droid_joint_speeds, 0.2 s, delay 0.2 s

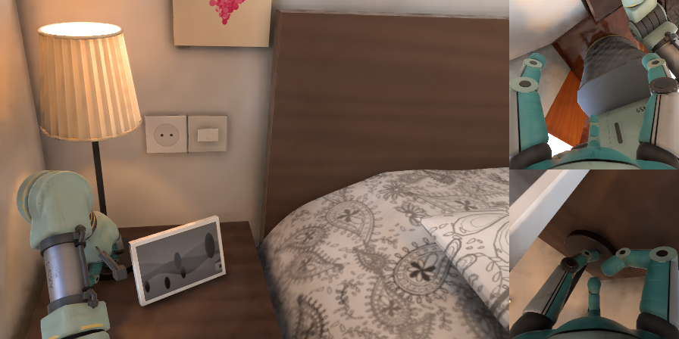R joints 39 -5 -12 86 128 120 51, 648 -153 32, 50 -14 -86, -7 98 -21, 10, tips 0 0 146, 17 10 108, -17 10 108. L joints 119 16 -76 114 -96 120 -27, 313 19 363, 0 0 -100, 0 -100 0, 142, tips 0 82 147, 71 -41 147, -71 -41 147. Torso joints 93. Camera -26 -278 563, 87 -18 -46, -17 -98 5

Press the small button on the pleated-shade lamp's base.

[0.00, 0.00, 0.01, 0.01, -0.01, 0.00, -0.01, 0.93, 0.000, 0.000, 0.000, 0.000, 0.000, 0.000, 0.000, 0.000, 0.000, 0.00, 0.00, 0.00, 0.01, 0.00, 0.00, 0.01, 0.00, 0.000, 0.000, 0.000, 0.000, 0.000, 0.000, 0.000, 0.000, 0.000, 0.000]
